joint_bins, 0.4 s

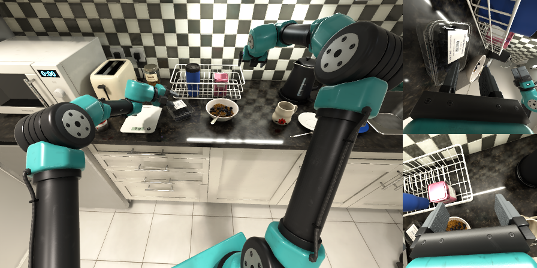R joints 23 23 73 148 -35 18, 694 -568 259, 59 -34 -73, -50 -86 0, 94. L joints -17 61 70 -127 -44 165, 767 -190 107, 10 -84 -53, 7 -52 85, 43. Camera 44 -32 593, 64 -28 -71, -40 -92 0

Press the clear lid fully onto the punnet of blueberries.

128 128 128 128 128 128 254 123 143 113 130 132 131 115
